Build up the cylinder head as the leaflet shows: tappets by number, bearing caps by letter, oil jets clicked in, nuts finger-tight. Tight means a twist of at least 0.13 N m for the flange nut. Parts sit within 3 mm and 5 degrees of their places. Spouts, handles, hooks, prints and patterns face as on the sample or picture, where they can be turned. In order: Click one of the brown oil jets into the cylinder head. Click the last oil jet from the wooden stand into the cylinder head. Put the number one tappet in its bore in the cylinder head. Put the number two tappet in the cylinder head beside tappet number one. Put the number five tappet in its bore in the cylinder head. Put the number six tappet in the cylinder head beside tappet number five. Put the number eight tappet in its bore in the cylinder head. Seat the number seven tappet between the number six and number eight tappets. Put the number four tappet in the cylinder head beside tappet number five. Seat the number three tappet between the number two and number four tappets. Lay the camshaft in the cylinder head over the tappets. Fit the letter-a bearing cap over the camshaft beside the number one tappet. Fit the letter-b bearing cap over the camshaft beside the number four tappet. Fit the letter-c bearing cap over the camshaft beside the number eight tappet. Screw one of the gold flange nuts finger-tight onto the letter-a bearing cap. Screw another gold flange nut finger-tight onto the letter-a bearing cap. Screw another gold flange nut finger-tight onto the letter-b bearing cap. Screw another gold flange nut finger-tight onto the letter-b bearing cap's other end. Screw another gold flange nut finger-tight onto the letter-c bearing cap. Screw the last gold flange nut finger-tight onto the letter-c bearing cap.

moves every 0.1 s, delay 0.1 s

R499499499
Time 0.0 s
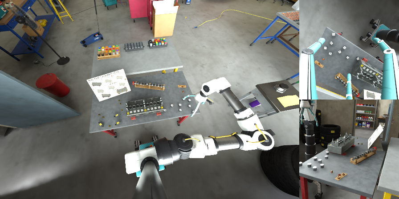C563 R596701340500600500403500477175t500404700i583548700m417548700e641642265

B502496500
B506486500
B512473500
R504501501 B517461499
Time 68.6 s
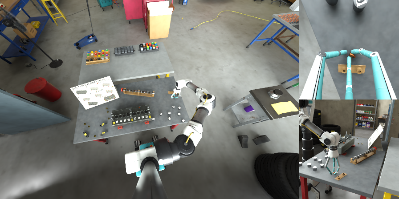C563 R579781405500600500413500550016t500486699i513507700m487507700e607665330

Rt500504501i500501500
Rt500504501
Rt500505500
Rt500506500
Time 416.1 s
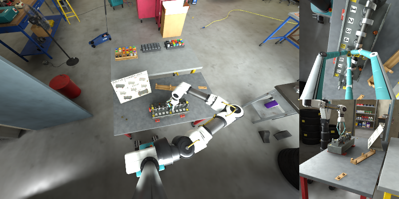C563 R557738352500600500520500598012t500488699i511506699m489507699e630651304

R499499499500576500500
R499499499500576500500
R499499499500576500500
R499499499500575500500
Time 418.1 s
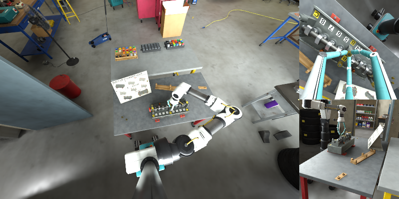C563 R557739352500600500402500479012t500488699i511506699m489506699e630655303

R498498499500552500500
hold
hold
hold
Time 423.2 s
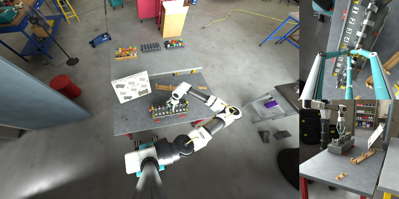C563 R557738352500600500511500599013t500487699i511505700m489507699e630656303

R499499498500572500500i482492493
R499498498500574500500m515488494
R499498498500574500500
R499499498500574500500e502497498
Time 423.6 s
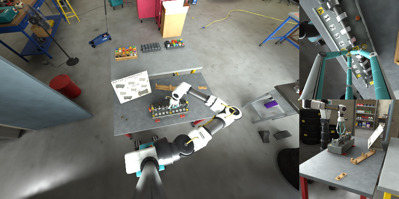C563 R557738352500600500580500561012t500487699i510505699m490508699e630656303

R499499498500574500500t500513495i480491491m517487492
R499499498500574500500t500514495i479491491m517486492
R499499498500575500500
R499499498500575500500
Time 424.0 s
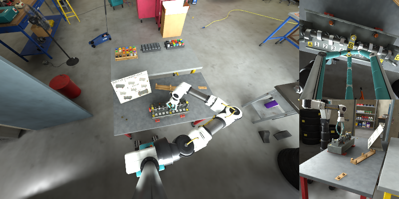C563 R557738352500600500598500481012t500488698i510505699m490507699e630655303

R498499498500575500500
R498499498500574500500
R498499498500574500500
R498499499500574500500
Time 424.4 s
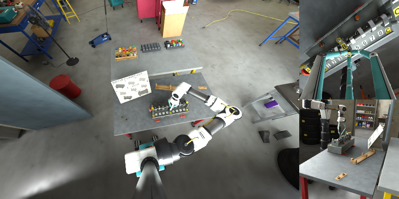C563 R557738352500600500551500414012t500488699i510505699m490507699e630656303

R498499499500574500500e502498498
R498499499500574500500
R498499499500574500500
R498499499500575500500
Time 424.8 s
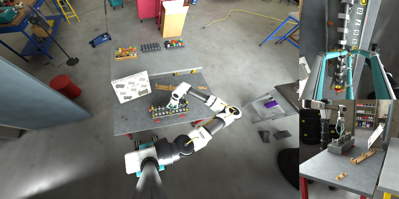C563 R557738352500600500469500405012t500488699i510505699m490507699e630656304

R498499499500575500500
R498499499501575500500i478492491m517486492
R498499499501574500500
R499499499500574500500e502498497
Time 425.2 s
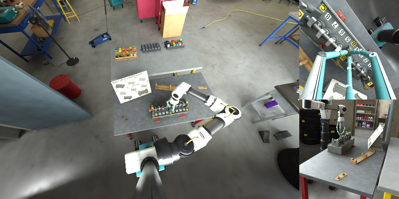C563 R557738351500600500408500460012t500487699i510506699m489507699e630657304

R499499500500570500500
R499499500500551500500t500511496i483493493m516489493
Rt500513496i481491492m518488492
R499499500500511500500i480490492
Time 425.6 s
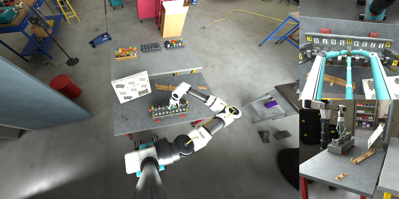C563 R557739352500600500405500530012t500487699i509506699m489506699e630656304

hold
Rt500514495m518488492
hold
Rt500507497i490496496m509494496
R500499499501498500500t500500501i499500500m500500501
R500499499501496500500t500499500i501500500m499500500
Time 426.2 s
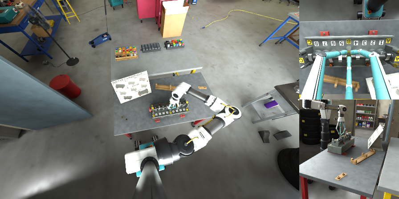C563 R557739352500600500406500535012t500487699i510505699m489506699e630656304

R500499499500492500500t500499500i501501500m499501500
R499499499500479500500t500498499i501501499m498501499
R499499499500458500500t500497500i502501500m498501500
R499499499500440500500t500497500i502501500m497501500
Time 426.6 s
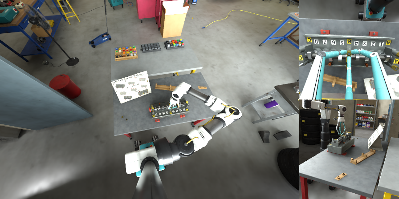C563 R557739352500600500404500527017t500485699i512507700m487507699e630656303

R499499498500429500500t500499500m498501500
R499499498500425499500
R499499499501424500500t500501500e501497498
R499498499501423500500t500500501i502501500
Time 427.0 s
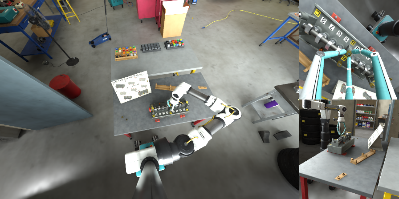C563 R557739352500600500410500456022t500482699i514508700m484508699e630657303

R499498499500424500500
R499498498500424499500t500499500
R499499499500424499500t500499500
R499499499500423500500
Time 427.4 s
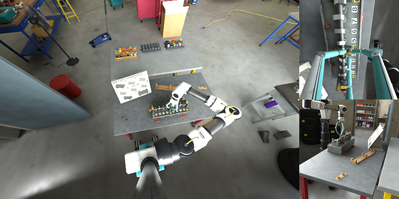C563 R557739352500600500476500403023t500482700i516509700m484509699e630656304

R499499499500423500500m500501500
R499498498500423500500
R499498498500424500500e502498497
R499498499500424500500
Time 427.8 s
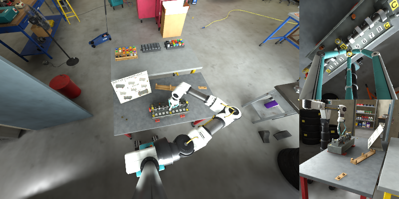C563 R557739352500600500559500419024t500481700i516509700m484509699e630657304

R499499499500424500500
R499499499500424500500
R499499499500423500500
R499498499500423500500e503497497
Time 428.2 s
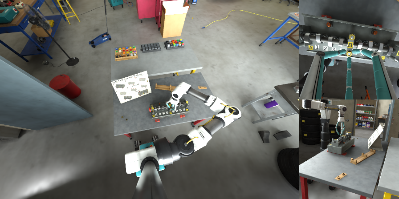C563 R557739352500600500600500493024t500481700i516509700m484509699e630657304

R499499498500423500500
R499498499500424500500
R499499498500424500500
R499498499500424500500
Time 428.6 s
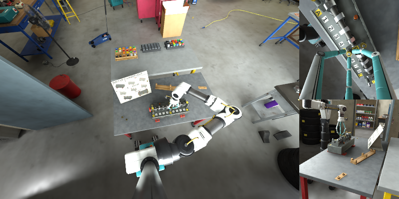C563 R557738352500600500570500572024t500481700i516509700m484509699e630656304

R499499499500424500500
R499498499500436500500
R500499499500459500500
hold
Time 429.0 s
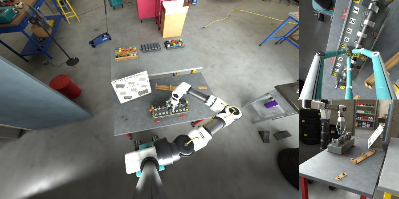C563 R557738352500600500493500600024t500481700i516509700m484509699e630656303

hold
hold
hold
R498499498500497500500t500503500i497499500m502498500
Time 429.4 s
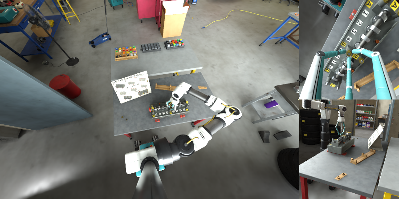C563 R557738352500600500476500597024t500481700i516509700m484509699e630656303

R499499498500495500500t500505500i495497500m504497500
Rt500505500
Rt500505500i495497500m504498500
R499498499500501500500t500501500i499500500m504498500
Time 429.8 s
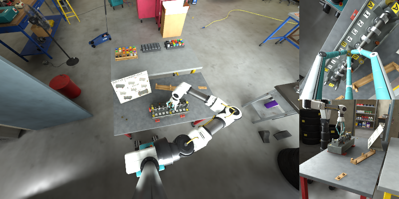C563 R557738352500600500472500596016t500486700i512507700m487507700e631656303

R499498499500504500500t500505498i493496497m507496497
R499499499500510500500t500511496i486491494m513492494
R499499498500519500500t500514495i483490493m516491493e501497498
R499498498500538500500t500510496i486492494m512493495
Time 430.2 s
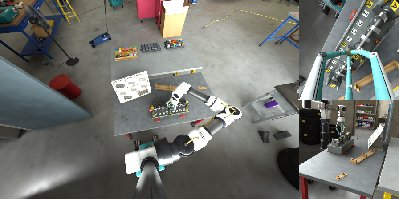C563 R557738352500600500478500598012t500487699i511506699m489506699e630656303

R499498498500555500500i486493494
R499499499500568500500m511491495
R499499499500573500500t500510497i485493494m512491495
R499498499500575499500
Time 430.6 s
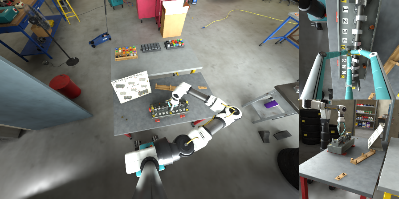C563 R557739352500600500538500592012t500488699i511506699m489507699e630656303

R499498498500575499500i484493494
R499499498500575500500t500512496i483492493m514490494e501498498
R499499498500575500500
R499498498501575500500i482491493
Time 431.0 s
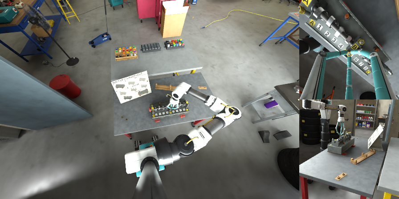C563 R557739351500600500595500532012t500488699i511506699m489507699e630657303

R499499498500575500500m515489494
R499499498500575500500t500513495m515489493
R499499498500575500500
R499499499500575500500i481491492m515488493
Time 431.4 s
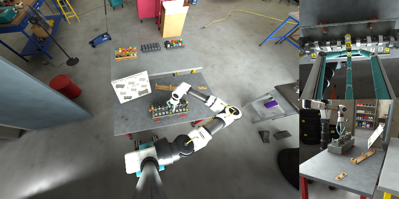C563 R557739352500600500586500450012t500488699i511506699m490507699e630656303

R499499499500575500500t500514495i480491491m516488492e502497498
R499499499500575500500
R499498498500576500500
R498499498500576500500
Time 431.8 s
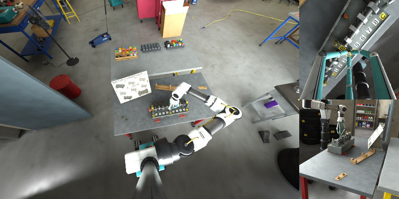C563 R557739352500600500519500402012t500488699i510506699m489506699e630656303

R498499498500575500500
R498499499500575500500
R499499499500575500500
R499499499500575500500
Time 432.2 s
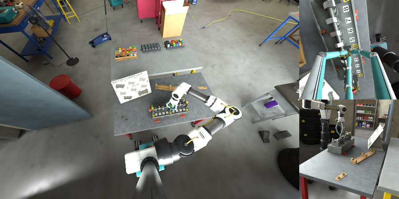C563 R557739352500600500438500421012t500488699i510506699m489506699e630656303

R499499499500575500500e501499498
R499499499500575500500
R499499499500572500500
R499499499500552500500
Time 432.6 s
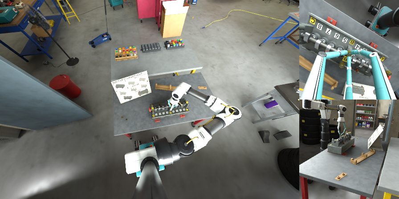C563 R557739352500600500400500495012t500488699i510506699m489506699e630656303

R499499499500529500500
hold
hold
hold
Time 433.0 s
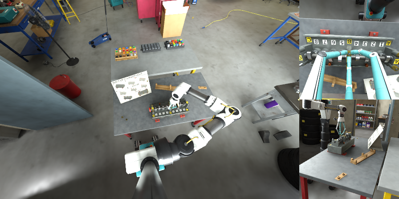C563 R557739352500600500405500530012t500488699i510506699m489506699e630657303

hold
R499499499500499500500t500507498i490495497m509494497
R499499499500497500500t500501500i500500501m500500501
R499499499500494500500t500499500i501500500m499500500
R499499499500488500500t500498500i501501500m499501500
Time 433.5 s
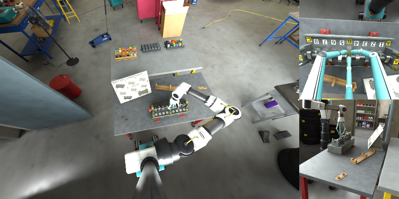C563 R557739352500600500404500528014t500487699i511507700m488507700e630657303

R499499499500469500500i501501499m498501499
R499499498500448500500t500498499i502501499
R499498498500433500500t500498500m498501500e502496498
R499498498500427500500
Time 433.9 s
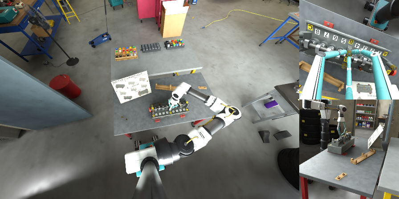C563 R557739352500600500400500490019t500484699i513508699m486508699e630657303

R499498499501425500500
R499499499501424500500i502501500m499501500
R499499499500423500500t500499500i502501501
R499499499500423499500
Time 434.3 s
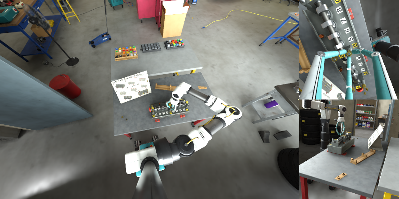C563 R557739352500600500442500419021t500483699i515508699m485508699e630656303

R499499499500423499500
R499499498501424500500
R499498498500424500500
R499498498500424500500e502498497
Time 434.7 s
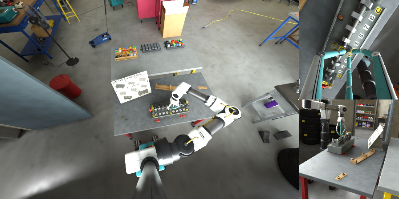C563 R557739351500600500525500403023t500482699i516509700m484509699e630656304

R499498499500424500500t500499500
R499499499500424500500
R499499499500423500500
R499499499500423500500
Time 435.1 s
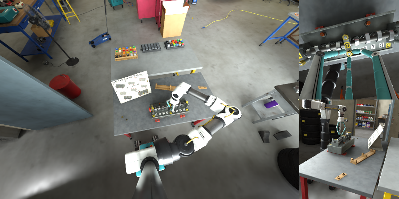C563 R557739352500600500590500456024t500481699i516509700m484509699e630656304

R499498499500423500500e502496498
R499498499500424500500
R499498499500424500500
R499499498500424500500
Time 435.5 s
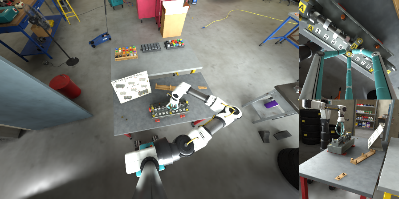C563 R557739352500600500591500541024t500481699i516509700m484509699e630656304

R499499498500424500500
R499499499500423500500
R499498499500423500500
R500499499500427500500
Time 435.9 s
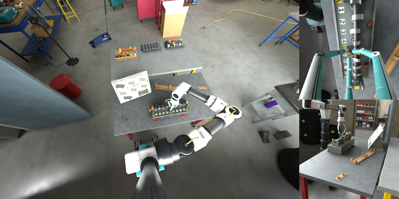C563 R557739352500600500528500596024t500481699i516509700m484509699e630656304

R499499499500448500500
R499499498500471500500
hold
hold
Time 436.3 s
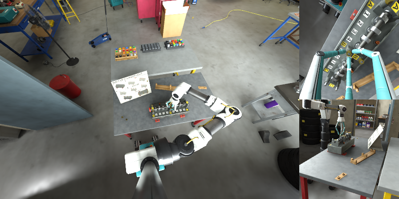C563 R557739352500600500472500596024t500481699i516509700m484509699e630656303

hold
hold
R500499499500504500500t500504500i495497500m504498500
R499498499500508500500
R499498499500508500500t500504500
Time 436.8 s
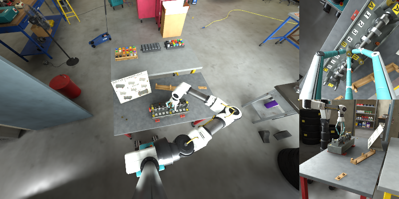C563 R557739351500600500472500596022t500482699i515509700m485508699e630656303

R499498499500506500500t500504500i495497500m504498500
R499499499500504500500t500504500i499500499m499500500
R499499499500505500500t500500501
R499499499500510500500t500504498i492496497m508496497
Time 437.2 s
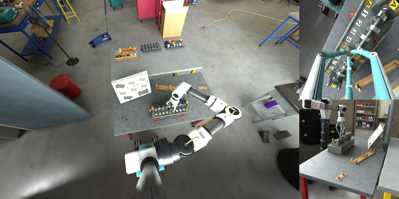C563 R557738352500600500479500598015t500486699i511506700m487507700e630656303

R499499499500519500500t500509496i485491494m515492494e502496498
R499499499500537499500t500510496m514492495
R499499499500555499500
R499499499500567500500i485493495
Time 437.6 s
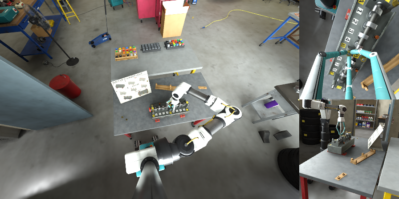C563 R557739352500600500499500600012t500487699i511505699m489507699e630655304

R499499499501573500500t500510497m512491495
R499499498501575500500i485493495m513491495
R499499498500575500500i484493494
R499499498500575500500t500511496i483492493m514490494
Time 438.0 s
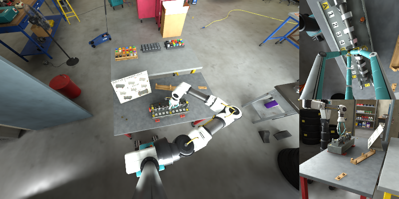C563 R557739352500600500570500571012t500487699i511505699m489507699e630656304

R499499499500575500500m515490494e502497498
R499499498500575500500t500511496i482491493
R499499498500575500500t500513496i480490492m517489493
R499499498500575500500t500513495m517488492
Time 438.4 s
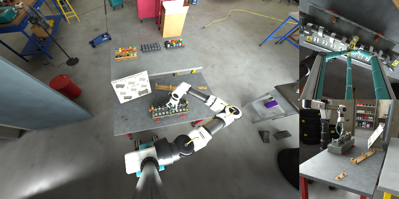C563 R557739352500600500600500494012t500488698i510506699m489507699e630656304

R499499498500575500500
R499499498500575500500
R499499498500575500500
R499499499500575500500
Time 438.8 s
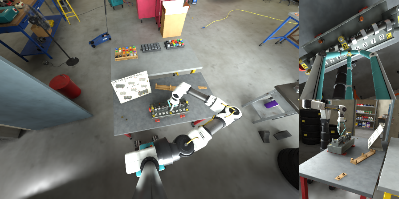C563 R557739352500600500561500421012t500488698i511505699m489506699e630656303

R498499499500575500500
R498499499500575500500e502497498
R498499499500575500500
R498499499500575500500
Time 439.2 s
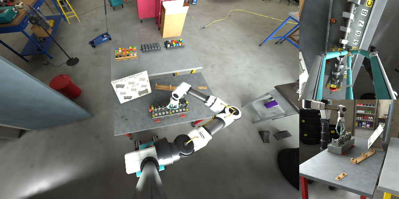C563 R557739352500600500481500402012t500488698i511505699m489506699e630657303

R499499499500575500500
R499499499500575500500
R499499499500575500500
R499499499500575499500
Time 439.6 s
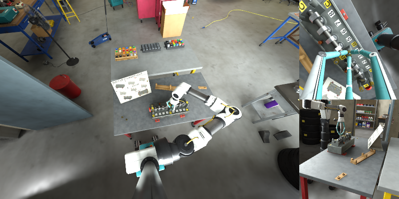C563 R557739352500600500413500450012t500488698i511505699m489506699e630656303

R499499499500571500500
R499499499500552500500
hold
R499499499
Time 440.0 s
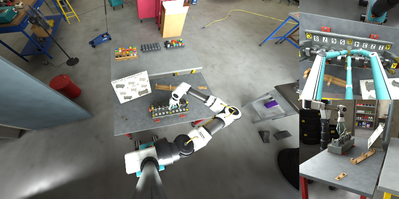C563 R557739352500600500403500526012t500488698i510505699m489506699e630657303

hold
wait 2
Rt500507498i490495496m509494497
R499499499500498499500t500499500i500500501m500500501
R499499499500495499500i501500500m499500500
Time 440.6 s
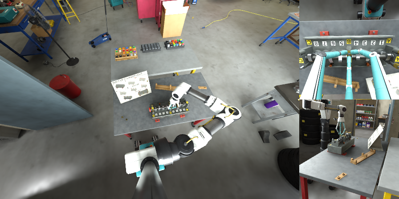C563 R557739352500600500406500535012t500487698i511505699m489506699e630657303

R499499499500488500500t500499500i501501500m499501500
R499499499500468500500t500498500i501501499m498501499e502495498
R499499499500447500500t500498500i502501500
R499499499501431500500t500498500i502501500
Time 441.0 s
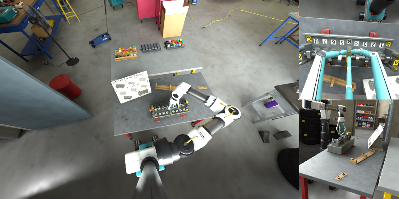C563 R557739352500600500402500522017t500485699i512507700m487507699e630657304

R499499499500425500500t500500499
R500499498500422500500t500501500
R500498498500422500500
R499498499500421500500t500499501i502501500m499501501
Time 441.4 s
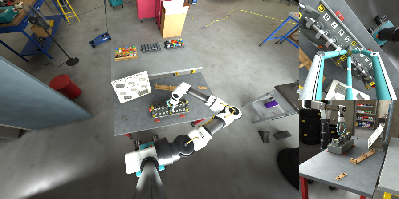C563 R557739352500600500417500445019t500484698i514508700m486508699e630656304

R499499499500422500500t500498501m498501501
R499499499500422500500e502497498
R499499499501422500500t500498500
R499498499501421500500t500499500i500501500
